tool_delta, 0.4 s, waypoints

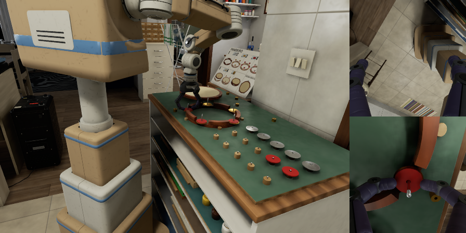R 77 380 963, 0 100 0, -94 0 -33, 34, tips 0 -25 130, 0 26 130. L -466 46 1189, 0 100 0, 88 0 -47, 126, tips 0 75 146, 0 -74 147. Base. Camera 1290, 1 40 92, 100 -3 0

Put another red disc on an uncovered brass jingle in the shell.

R500499500500501500506t500496500i500504500 L501500500 B500500500
